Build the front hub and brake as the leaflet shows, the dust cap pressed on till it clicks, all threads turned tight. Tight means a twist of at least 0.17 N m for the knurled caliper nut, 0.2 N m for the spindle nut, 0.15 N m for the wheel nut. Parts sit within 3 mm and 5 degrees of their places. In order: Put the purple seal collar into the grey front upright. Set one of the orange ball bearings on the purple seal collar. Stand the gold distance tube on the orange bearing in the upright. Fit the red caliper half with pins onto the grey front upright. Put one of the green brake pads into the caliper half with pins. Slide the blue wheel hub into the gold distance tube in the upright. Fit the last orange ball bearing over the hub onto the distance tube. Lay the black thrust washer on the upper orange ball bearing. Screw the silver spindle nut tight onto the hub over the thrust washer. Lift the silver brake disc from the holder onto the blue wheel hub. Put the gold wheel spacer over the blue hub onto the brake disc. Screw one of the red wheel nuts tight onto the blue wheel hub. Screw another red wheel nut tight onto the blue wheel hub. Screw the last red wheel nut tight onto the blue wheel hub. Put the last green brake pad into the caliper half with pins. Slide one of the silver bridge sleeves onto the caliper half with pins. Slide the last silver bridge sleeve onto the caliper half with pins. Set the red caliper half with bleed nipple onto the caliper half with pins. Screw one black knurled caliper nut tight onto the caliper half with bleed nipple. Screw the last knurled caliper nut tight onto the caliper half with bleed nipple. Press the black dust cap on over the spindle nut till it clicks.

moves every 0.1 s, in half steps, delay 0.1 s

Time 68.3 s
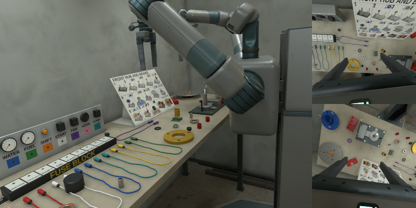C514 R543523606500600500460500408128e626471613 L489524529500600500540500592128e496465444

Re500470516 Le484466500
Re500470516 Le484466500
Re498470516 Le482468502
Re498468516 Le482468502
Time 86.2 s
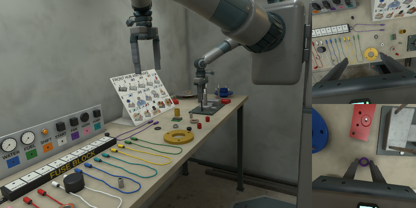C514 R573600632500600500435500424037e649494642 L490524479500600500556500583128e497450394

R502498500500500500490
R502494500500500500490
R502480498500500500490
R500458498
R501430496e508468499
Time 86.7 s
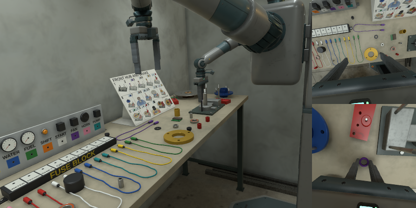C514 R573600632500600500435500424037e649494642 L490524479500600500556500583128e497450394

R501406494e514458498
R499390480e512452498
R499386464e509450495
R495388445 L502498498
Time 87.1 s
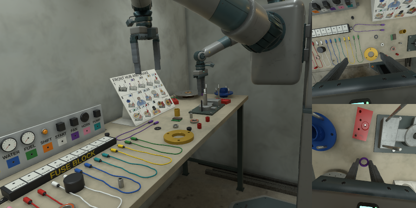C514 R573585631500600500435500424037e652488642 L490524479500600500556500583128e497450394

R495396431
R490408416
R490424406
R490454392
